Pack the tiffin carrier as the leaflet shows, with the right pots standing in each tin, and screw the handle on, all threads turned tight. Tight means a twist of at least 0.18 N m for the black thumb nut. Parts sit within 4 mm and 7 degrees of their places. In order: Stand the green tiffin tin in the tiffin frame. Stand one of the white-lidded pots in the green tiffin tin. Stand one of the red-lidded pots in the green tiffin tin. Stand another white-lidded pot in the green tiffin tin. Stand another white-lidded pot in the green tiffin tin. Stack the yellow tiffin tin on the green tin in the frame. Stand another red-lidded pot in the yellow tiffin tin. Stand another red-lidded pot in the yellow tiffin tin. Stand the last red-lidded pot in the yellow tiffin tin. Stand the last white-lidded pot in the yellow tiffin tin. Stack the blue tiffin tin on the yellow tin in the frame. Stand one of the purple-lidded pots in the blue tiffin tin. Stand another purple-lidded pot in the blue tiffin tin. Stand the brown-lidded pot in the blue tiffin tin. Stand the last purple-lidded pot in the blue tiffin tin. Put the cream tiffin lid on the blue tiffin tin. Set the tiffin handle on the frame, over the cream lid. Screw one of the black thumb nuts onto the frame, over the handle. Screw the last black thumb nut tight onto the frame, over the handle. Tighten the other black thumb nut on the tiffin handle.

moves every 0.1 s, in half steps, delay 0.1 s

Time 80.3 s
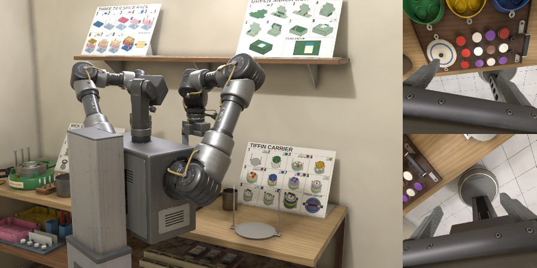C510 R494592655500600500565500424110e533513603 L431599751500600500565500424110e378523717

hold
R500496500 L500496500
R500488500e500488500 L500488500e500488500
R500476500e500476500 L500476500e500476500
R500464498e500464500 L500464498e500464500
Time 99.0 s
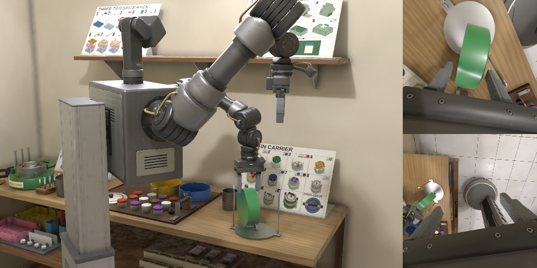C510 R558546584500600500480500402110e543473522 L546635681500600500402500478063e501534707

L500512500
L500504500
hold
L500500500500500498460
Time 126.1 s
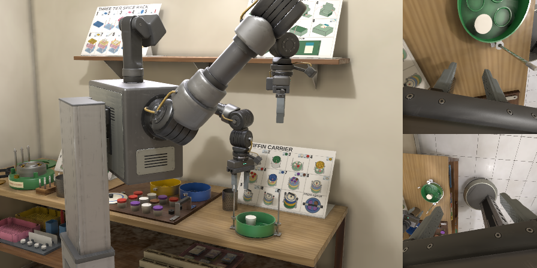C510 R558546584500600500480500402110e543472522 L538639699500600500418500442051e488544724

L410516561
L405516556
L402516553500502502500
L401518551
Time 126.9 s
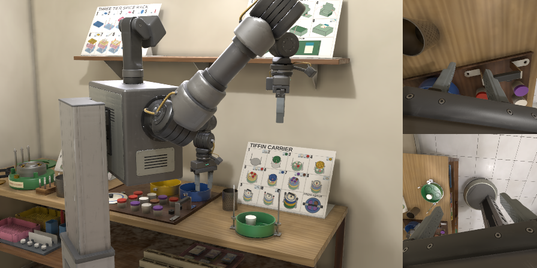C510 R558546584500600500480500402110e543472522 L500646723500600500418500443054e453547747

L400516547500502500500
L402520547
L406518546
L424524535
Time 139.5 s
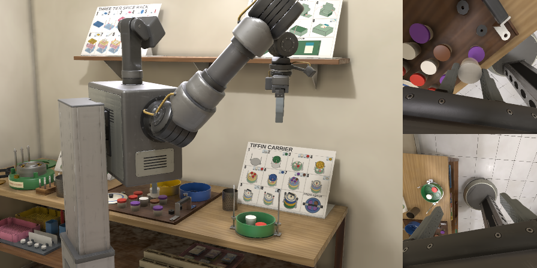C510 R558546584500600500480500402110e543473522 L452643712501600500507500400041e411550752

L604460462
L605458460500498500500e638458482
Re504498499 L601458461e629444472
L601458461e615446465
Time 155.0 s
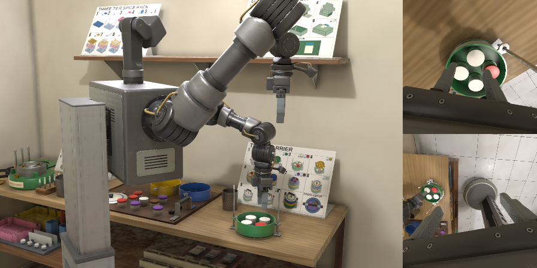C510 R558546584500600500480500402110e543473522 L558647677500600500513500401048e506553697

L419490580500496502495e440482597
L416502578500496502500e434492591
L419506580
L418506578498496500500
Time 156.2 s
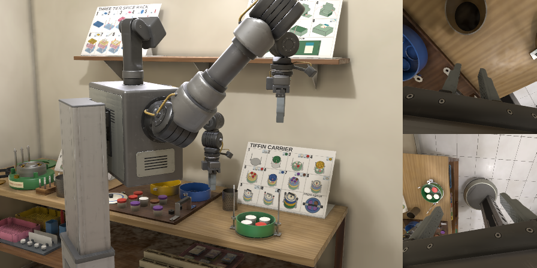C510 R558546584500600500480500402110e543472522 L511645723500600500521500402034e459547744

L420506577500496500500
L419504580
L419504580500496500496
L419504580500496500500
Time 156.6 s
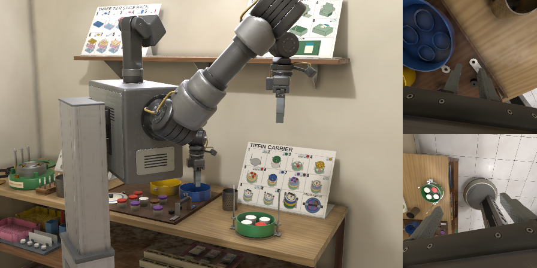C510 R558546584500600500480500402110e543472522 L493646741500600500523500403031e440547751

L420506577500496500500
L420506577500496502500
L420506577500496502495e435494502
L420508577500496500500e440492500
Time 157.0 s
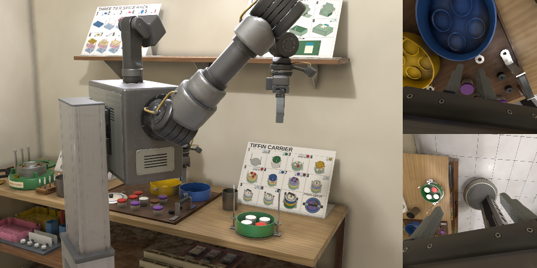C510 R558546584500600500480500402110e543472522 L476647757500600500526500403027e424547753

L428510569500496500500
L448518550
L473524525
L492516508
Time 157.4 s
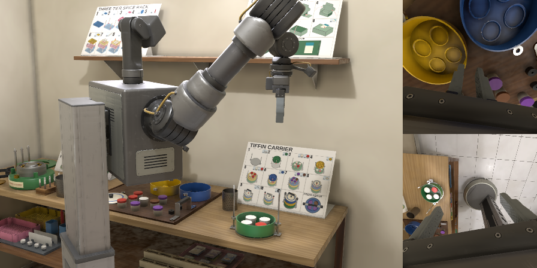C510 R558546584500600500480500402110e543472522 L462650771500600499528499404022e414547753

L500506502502500500500
L502500500
hold
hold
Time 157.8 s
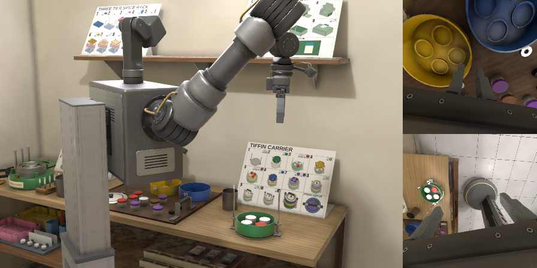C510 R558546584500600500480500402110e543472522 L461652772500600500528500404022e414548753

L500510498
L500522498
L500538498
L500548500
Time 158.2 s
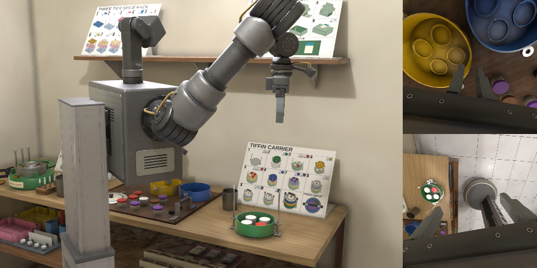C510 R558546584500600500480500402110e543472522 L461653772500600500528500404022e415549753

L500544500
L500532500
hold
L498504499
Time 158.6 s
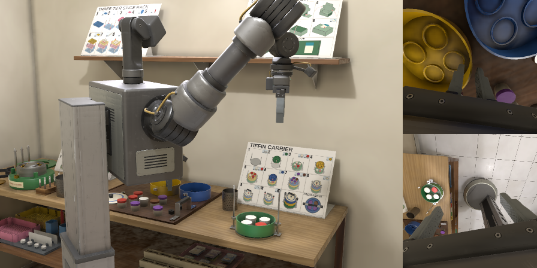C510 R558546584500600500480500402110e543472522 L461662772500600500528500404022e418553752

hold
L500500500500500500478
hold
hold
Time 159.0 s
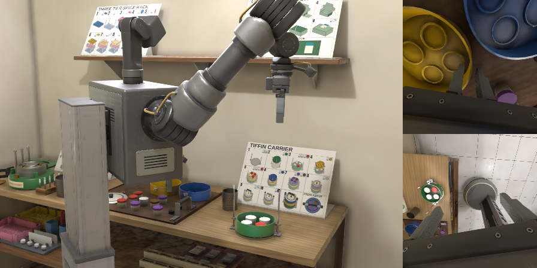C510 R558546584500600500480500402110e543472522 L461663771500600500528500404022e418553752

hold
hold
hold
L500490500
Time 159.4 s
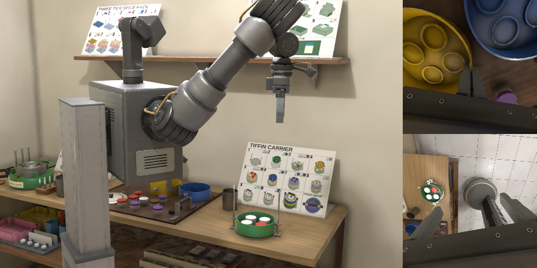C510 R558546584500600500480500402110e543472522 L461663772500600500528500404002e418553752

L500476500
L500448500
L500418498
L507398488500506500500
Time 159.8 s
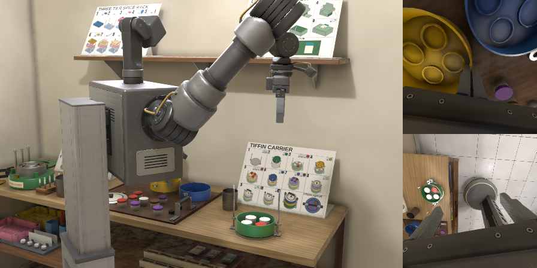C510 R558546584500600500480500402110e543472522 L461656772500600500528500404002e416551752

L519398470500516500500e482452502
L537416448500526502500
L550442428500532502500
L561462413500534502500
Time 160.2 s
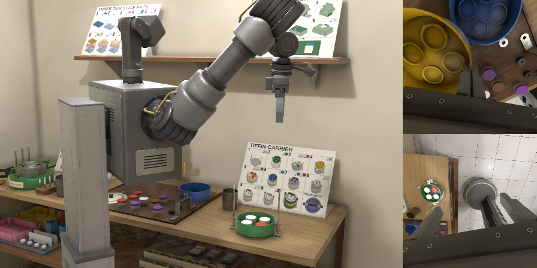C510 R558546584500600500480500402110e543472522 L465638764500600500516500401002e412542753

L564470408500534500500
L563472406500534500500
L561472407500534500500e569480497
L563470406500536500500e581478492
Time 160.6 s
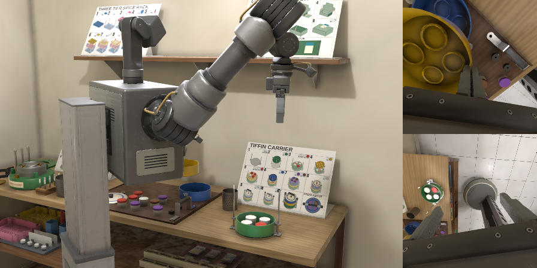C510 R558546584500600500480500402110e543472522 L478632745500600500492500400002e421540753

L562470408500534500500e580478491
L564472408500534500500e591476484
L564474408500534500500e599462476
L563474406500534500500e600460469
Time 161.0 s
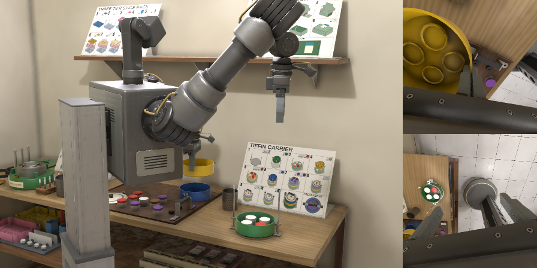C510 R558546584500600500480500402110e543473522 L491626727500600500468500405002e438535751

L563470406500534500500e598466463
L562470408500534500500e593476460
L562472408500534500500e592478455
L561472407500534498500e590476447
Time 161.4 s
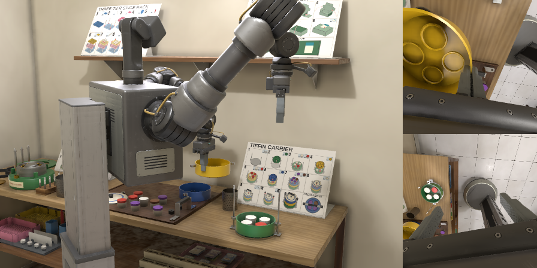C510 R558546584500600500480500402110e543473522 L504620708499600500446500416002e458528744

L563472406500534498500e589464437
L564472408500534500500e589456427
L564472408500534500500e582460424
L562470408500534498500e573468422
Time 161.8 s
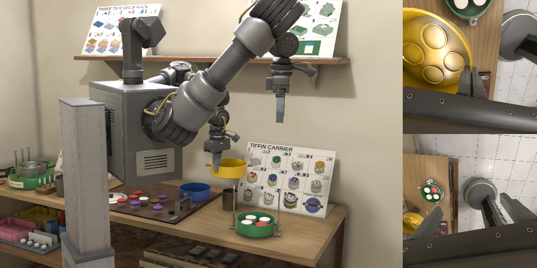C510 R558546584500600500480500402110e543473522 L517615689499600500427499431002e477522731

L562472408500534498500
L562480408500534498500
L560494411501532498500
L550524426501528498500
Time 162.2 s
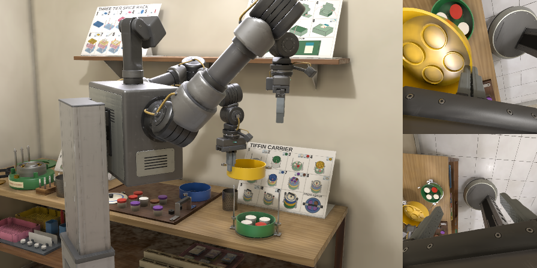C510 R558546584500600500480500402110e543473522 L529611670499600499413499451002e491517715

L532564455500520500500
L514578480500510500500
L503566497e515542492
L499538502e506522499
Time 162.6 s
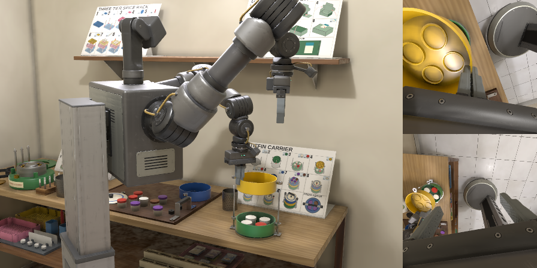C510 R558546584500600500480500402110e543473522 L536622661499600500407499462002e501525704

Le500508502
L498502500
hold
hold
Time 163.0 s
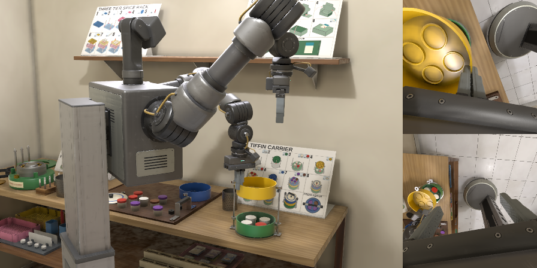C510 R558546584500600500480500402110e543473522 L535626661499600500408499462002e502528704

L500506500500500498500
L500512500
L500516500
L500514500501500498500
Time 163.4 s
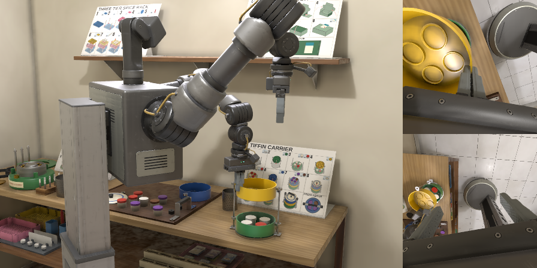C510 R558546584500600500480500402110e543473522 L535627661500600500408500462002e502529704

L500510500
hold
hold
hold
L500514500
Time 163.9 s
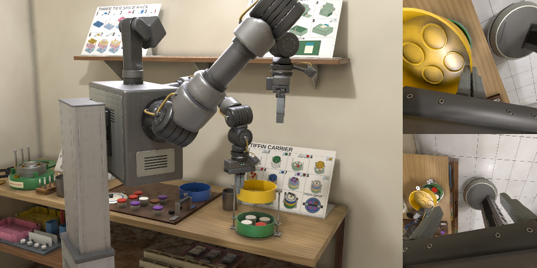C510 R558546584500600500480500402110e543473522 L535629662500600500408500462002e502530704

L500536500
L500562500
L500574502
L498574500e508550492
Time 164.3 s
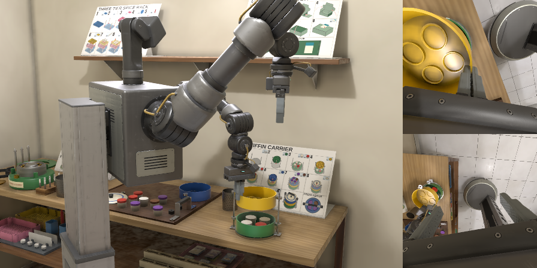C510 R558546584500600500480500402110e543473522 L535638662500600500408500462002e503536703

L500564500
L500546500
L498528500
L500510500
